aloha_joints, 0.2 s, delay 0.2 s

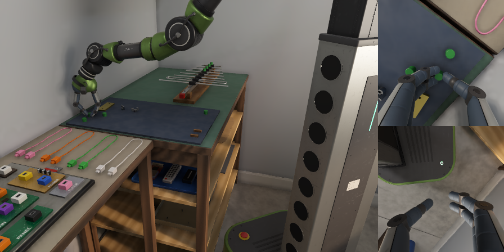R joints 0 -22 57 0 -69 0, 103 -220 554, 12 0 -99, 99 0 12, 30, tips 0 -24 146, 12 23 147, -12 23 147. L joints 48 30 51 -26 -47 -138, 466 705 827, 1 0 -100, 21 98 0, 5, tips 0 11 145, 12 -11 147, -12 -12 146. Torso joints 705. Base. Camera -659 724 1260, 84 -33 -42, -37 -93 0
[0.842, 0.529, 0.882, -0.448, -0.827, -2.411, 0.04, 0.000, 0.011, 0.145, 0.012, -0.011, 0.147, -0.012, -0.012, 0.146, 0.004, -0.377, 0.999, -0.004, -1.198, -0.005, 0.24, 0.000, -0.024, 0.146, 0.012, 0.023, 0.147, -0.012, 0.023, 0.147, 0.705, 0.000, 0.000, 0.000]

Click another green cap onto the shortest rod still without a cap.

[0.834, 0.483, 1.098, -0.386, -0.978, -2.512, 0.00, 0.000, 0.003, 0.142, 0.012, -0.005, 0.144, -0.012, -0.007, 0.144, 0.006, -0.378, 0.999, -0.005, -1.197, -0.006, 0.24, 0.000, -0.024, 0.146, 0.012, 0.023, 0.147, -0.012, 0.023, 0.147, 0.705, 0.000, 0.000, 0.000]
